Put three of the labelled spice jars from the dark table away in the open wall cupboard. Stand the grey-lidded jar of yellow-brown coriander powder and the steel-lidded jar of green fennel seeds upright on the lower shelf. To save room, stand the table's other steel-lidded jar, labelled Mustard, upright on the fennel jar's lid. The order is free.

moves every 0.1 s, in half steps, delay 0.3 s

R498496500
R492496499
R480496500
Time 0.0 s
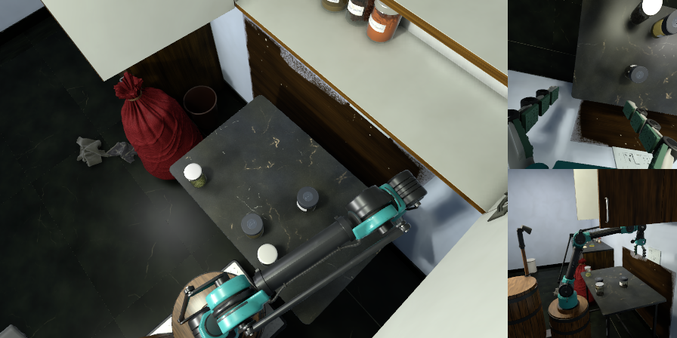C567 R580761320500600500435500576116

R462494499502502498500
R442492501504504496500
R422488499504504496500
R406486500504504496500
R396486499504506496500
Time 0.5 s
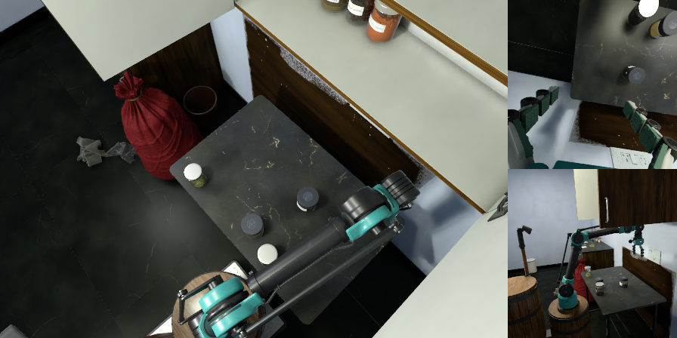C567 R574761320501600501436500577116

R394486499503506494500
R396486499505506494500
R396486499506506496500
R396486499504506496500
R396486499504506496500
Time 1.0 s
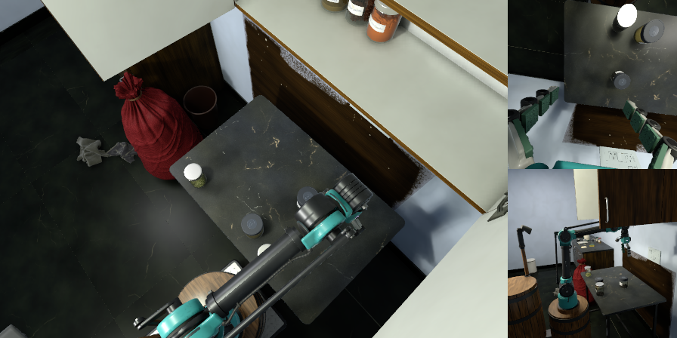C567 R545758320507600505441501580116

R398486499506506496500
R398486499506506496500
R396486499504504496500
R396486501504504498500
R396488501504506498500
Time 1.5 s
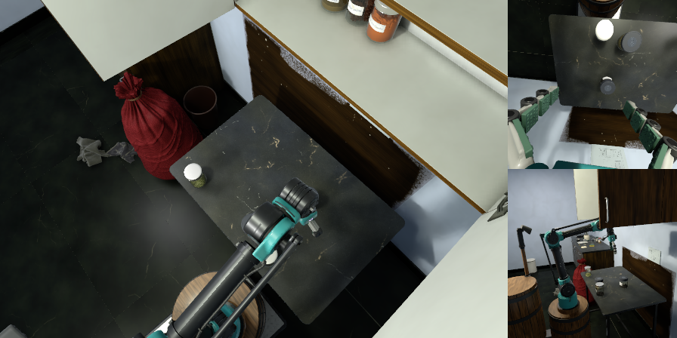C567 R517755319513599508446501584116

R398488499504506496500
R405488498504504496500
R418488499504504498500
R440490501
R462494501502502500500
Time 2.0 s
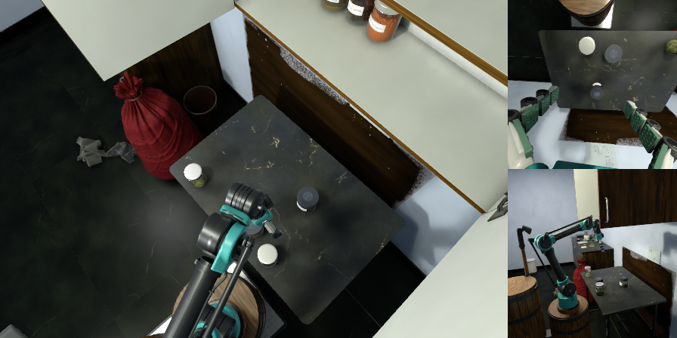C567 R489752319519598510450501587116

R480496500
R492496501
hold
R498498500
hold
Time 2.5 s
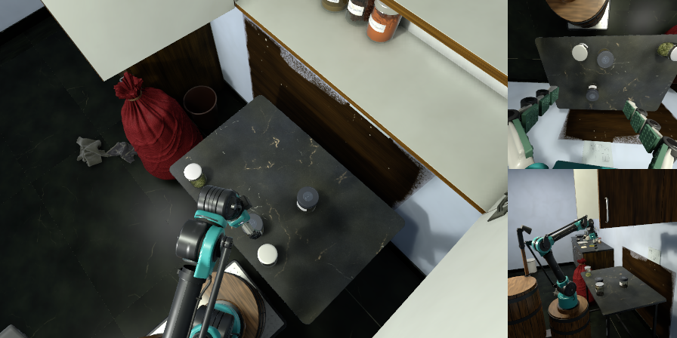C567 R480751319521597511452500588116

hold
hold
R498496500
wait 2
R500500498
R500508496500504500500
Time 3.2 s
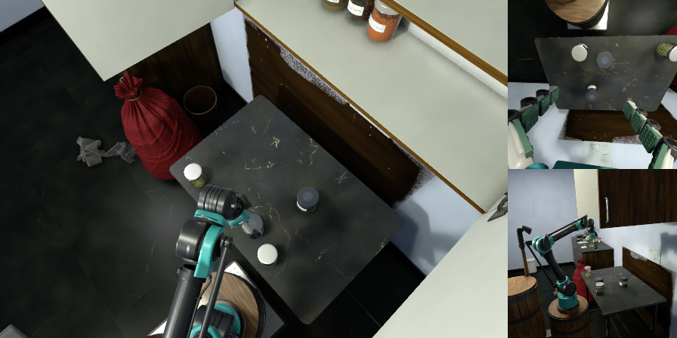C567 R479750319520597511451500587116

R500522496502508498500
R501544492502516496500
R505564488502524496500
R507580483502532496500
R506592481501536494500
R504598482501536492500
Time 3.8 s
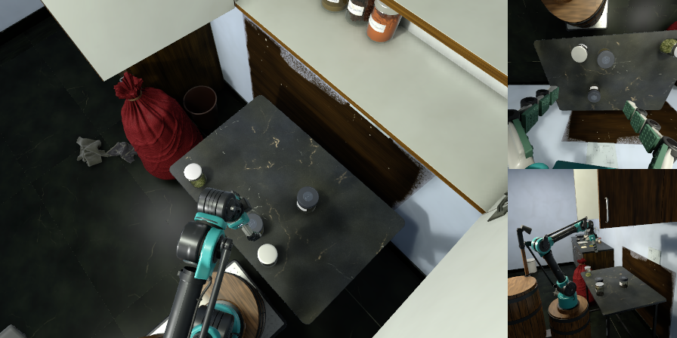C567 R480758318523597510460500592116

R504598480501536492500
R506596479499536494500
R506596481499536494500
R504598482499538494500
R504598480499538494500
